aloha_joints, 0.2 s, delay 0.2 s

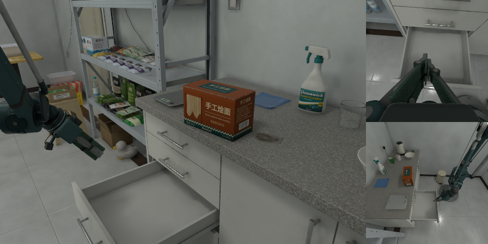R joints -15 28 149 -31 71 62, 803 56 812, 44 -39 -81, -66 -75 0, 0. Torso joints 57. Camera -128 -455 1369, 90 16 -40, 16 -99 -3
[-0.265, 0.494, 2.602, -0.545, 1.242, 1.082, 0.00, 0.057]

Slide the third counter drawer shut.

[-0.375, 0.624, 2.685, -0.566, 1.324, 1.206, 0.00, 0.057]
